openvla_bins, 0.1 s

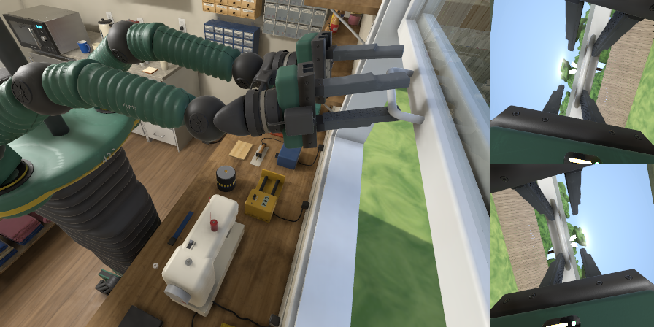R 190 -85 304, 96 -5 -27, -22 -75 -63, 35. L 226 -149 365, 84 18 -51, 22 75 63, 36. Base. Camera 1877, 4 -69 -72

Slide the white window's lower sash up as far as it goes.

123 130 131 128 128 128 97 124 129 132 127 128 129 96 128 128 128
